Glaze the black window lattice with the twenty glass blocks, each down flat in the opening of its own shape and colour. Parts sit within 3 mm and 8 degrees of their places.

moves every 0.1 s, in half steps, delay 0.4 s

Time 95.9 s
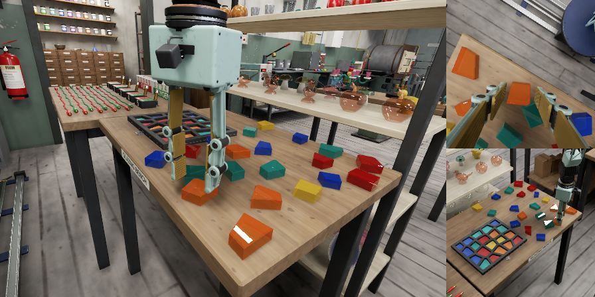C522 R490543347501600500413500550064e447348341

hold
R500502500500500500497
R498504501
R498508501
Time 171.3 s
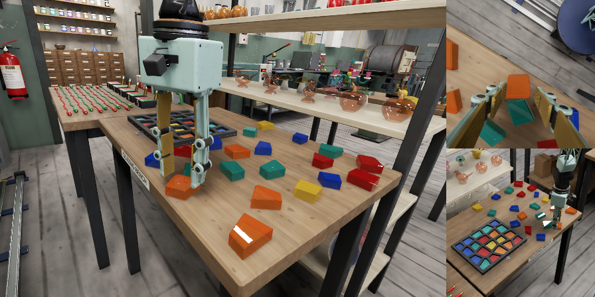C522 R482551356500600500413500549064e450353349

hold
hold
R500504500
hold
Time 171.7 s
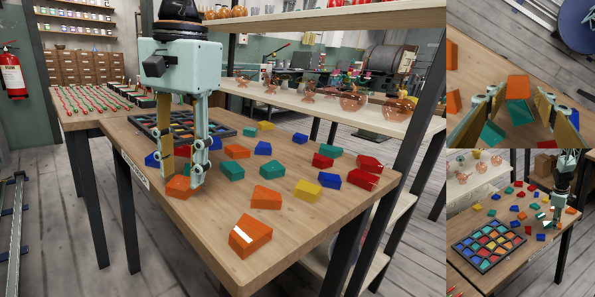C522 R482551356500600500413500549055e450353349

hold
R500500500
hold
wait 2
R500500500
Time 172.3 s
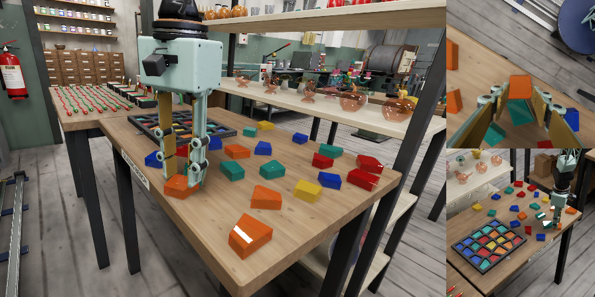C522 R482550356500600500413500549050e449353349

R500500500500500500497
R500500500500500500490
hold
R500500500500500500509
R500500500500500500530
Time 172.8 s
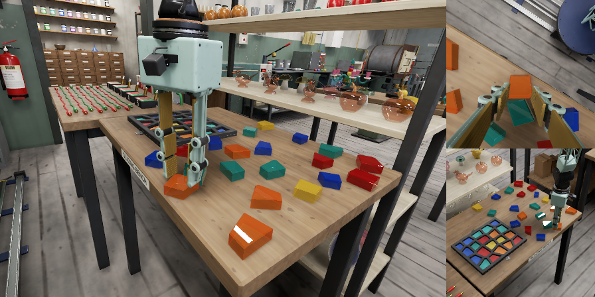C522 R482550356500600500413500549049e449353349

hold
hold
hold
hold
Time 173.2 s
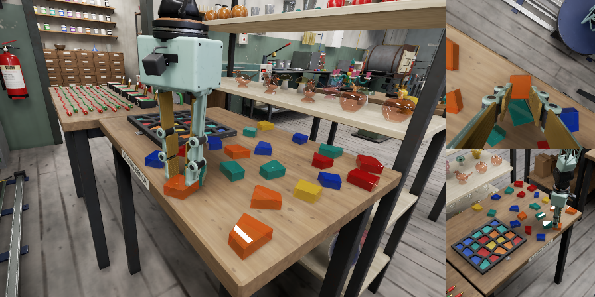C522 R482550356500600500413500549039e449353349

hold
hold
hold
hold
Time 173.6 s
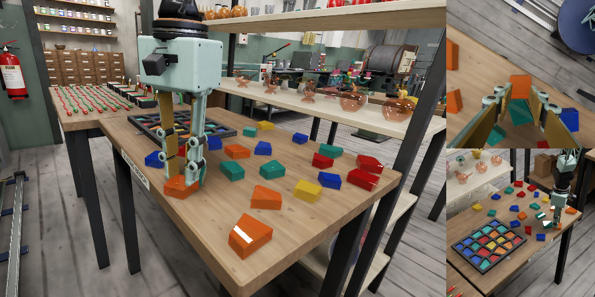C522 R482550356500600500413500549041e449353349

hold
R500492500
R500476500
R500458500
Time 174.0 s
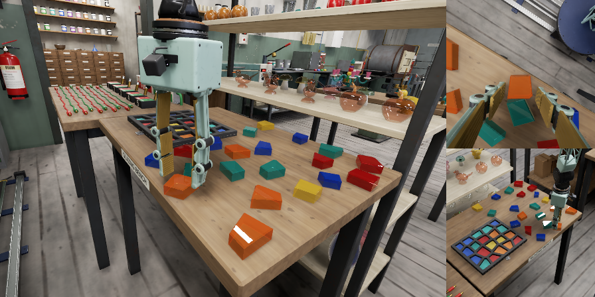C522 R482550356500600500413500549069e449353349

R498448499
R500456500
R500480500
hold
R500502500
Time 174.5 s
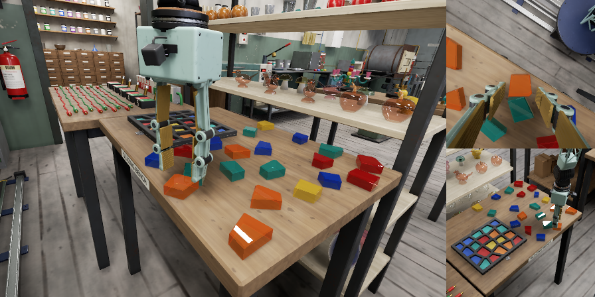C522 R482544356500600500413500549069e444347348

hold
R500502500
R499504502
R498506501
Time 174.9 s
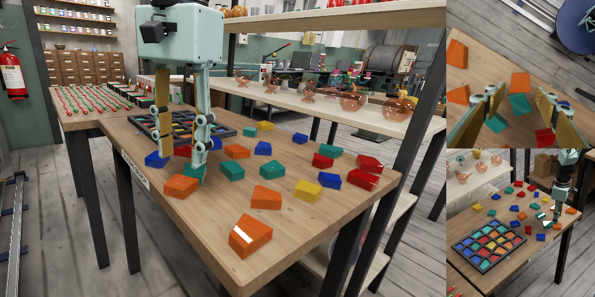C522 R482540356500600500413500549069e442345347

R496510501
R498512501
R498510501
R498506501
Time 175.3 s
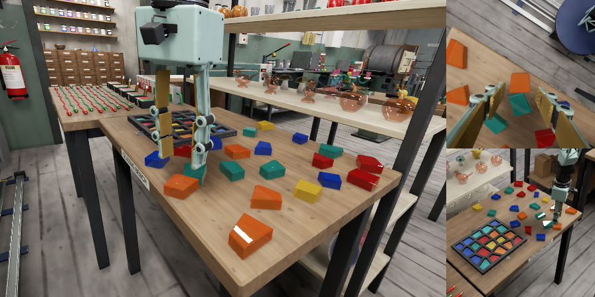C522 R482541356500600500413500549069e442345347

hold
hold
hold
R500516500
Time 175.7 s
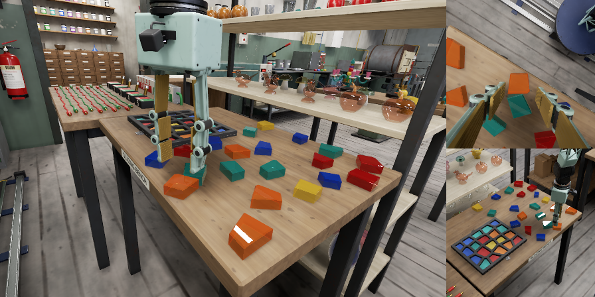C522 R482543356500600500413500549069e444347348

R500532500
R501538498
R501530498501500498495
R500518500
R499512502
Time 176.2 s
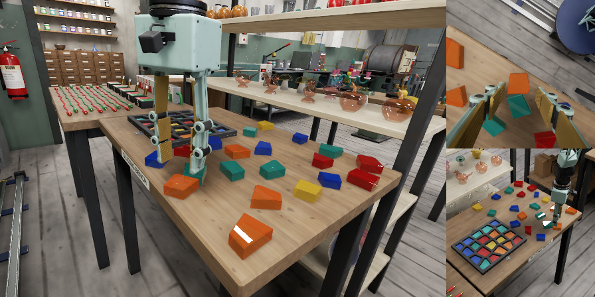C522 R482546356500600500413500549069e446349349

hold
hold
hold
R500500500500500500485
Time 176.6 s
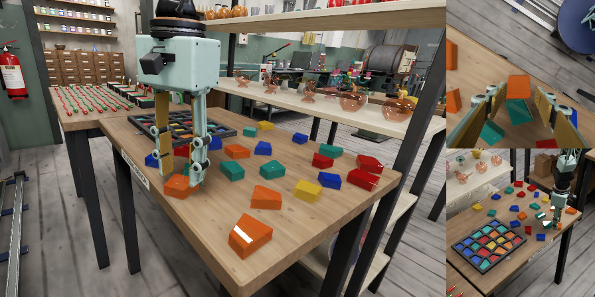C522 R482551356500600500413500549064e449353349

hold
hold
hold
hold
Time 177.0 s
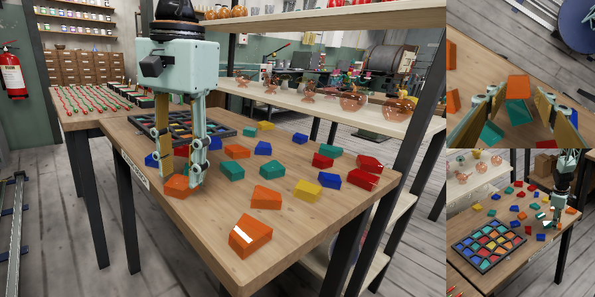C522 R481551356500600500413500549062e450353349

hold
R500504500499500502497
hold
hold
R500500500
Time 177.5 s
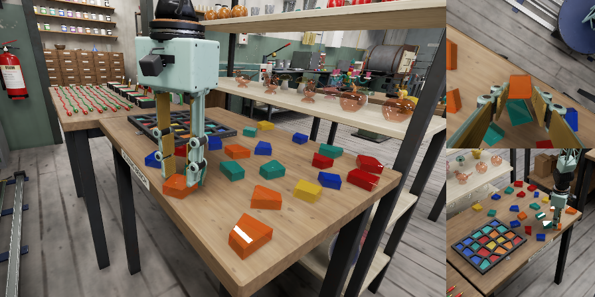C522 R482550356501600500413501549051e449353349

hold
hold
hold
R500500500
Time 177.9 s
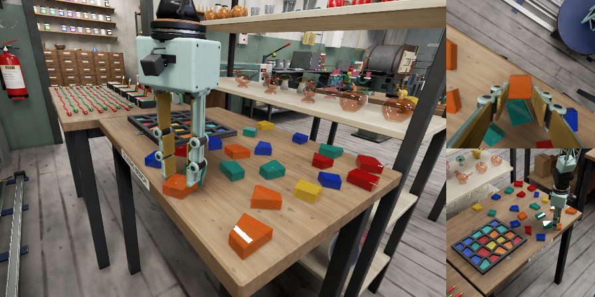C522 R482550356500600500413500549050e449353349

hold
hold
hold
R500500500500500500520
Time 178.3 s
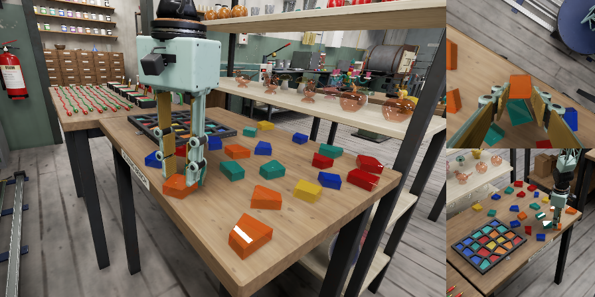C522 R482550356500600500413500549048e449353349

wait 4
R500490500
R498474499
R498458499
R500448500
